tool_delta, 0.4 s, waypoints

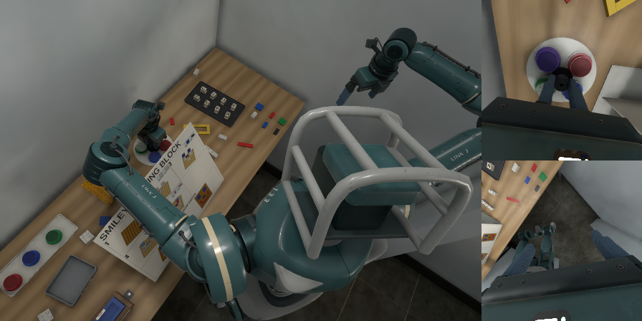R 458 679 564, 0 100 0, 93 0 37, 110. L -174 1021 544, 1 100 0, 81 0 -59, 26. Base. Camera 1061, 14 89 43, 99 -15 0

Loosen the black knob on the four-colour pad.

R500500500 L498499503500500499526 B500500500
